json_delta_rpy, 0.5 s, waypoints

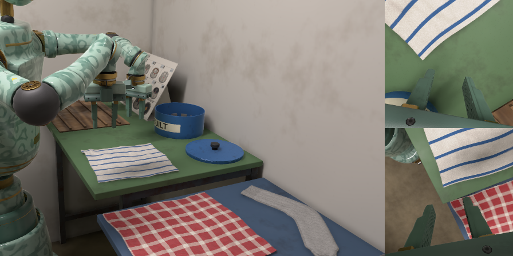R 410 -209 181, -1 0 -100, 97 26 0, 42. L 483 112 113, 0 0 -100, -88 48 0, 42. Base. Camera 541 -1266 537, 11 94 -32, 99 -9 7

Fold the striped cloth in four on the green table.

{"right": {"position": {"x": -0.1, "y": -2.0, "z": -95.8}, "rotation": {"roll": 0.0, "pitch": -0.2, "yaw": 5.3}}, "left": {"position": {"x": -74.6, "y": -65.5, "z": -17.6}, "rotation": {"roll": -0.1, "pitch": 0.3, "yaw": 24.3}}, "base": {"forward": 0.0, "left": -0.1, "turn_left": 0.0}}
